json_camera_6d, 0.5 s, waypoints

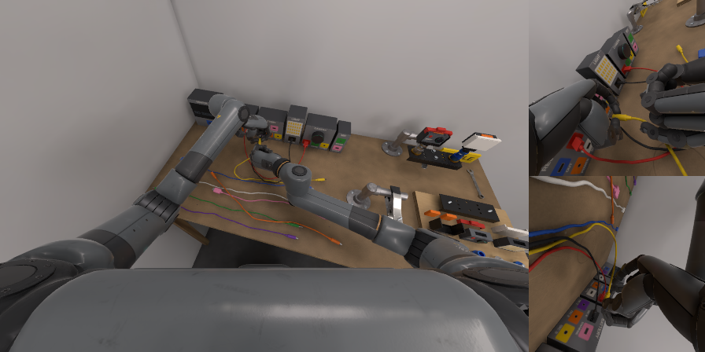R -7 -101 675, -1 -64 77, -100 -1 -1, 13, tips 25 25 124, 26 75 125, 6 35 77, -12 33 68. L -17 -144 724, 5 53 84, -85 46 -24, 0, tips 15 -35 107, 25 -54 109, 6 -44 64, -14 -43 57. Base. Head 0 58. Camera 1441, 0 -53 -85
{"right": {"position": [-0.007, -0.101, 0.675], "rotation": [-0.012, 0.767, 0.642, -1.000, -0.005, -0.012], "gripper": 0.013, "thumb": [0.025, 0.025, 0.124], "index": [0.026, 0.075, 0.125], "middle": [0.006, 0.035, 0.077], "ring": [-0.012, 0.033, 0.068]}, "left": {"position": [-0.017, -0.144, 0.724], "rotation": [0.517, 0.710, -0.479, -0.855, 0.461, -0.240], "gripper": 0.000, "thumb": [0.015, -0.035, 0.107], "index": [0.025, -0.054, 0.109], "middle": [0.006, -0.044, 0.064], "ring": [-0.014, -0.043, 0.057]}, "base": [0.000, 0.000, 0.000], "head": [-0.001, 1.014]}

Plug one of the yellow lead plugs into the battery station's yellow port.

{"right": {"position": [-0.013, -0.111, 0.682], "rotation": [-0.027, 0.755, 0.656, -0.999, -0.047, 0.013], "gripper": 0.013, "thumb": [0.025, 0.025, 0.124], "index": [0.026, 0.075, 0.125], "middle": [0.006, 0.035, 0.076], "ring": [-0.013, 0.033, 0.068]}, "left": {"position": [-0.018, -0.144, 0.724], "rotation": [0.519, 0.708, -0.479, -0.853, 0.463, -0.240], "gripper": 0.000, "thumb": [0.019, -0.046, 0.102], "index": [0.024, -0.043, 0.103], "middle": [0.006, -0.045, 0.063], "ring": [-0.013, -0.042, 0.057]}, "base": [0.000, 0.000, 0.000], "head": [-0.001, 1.014]}
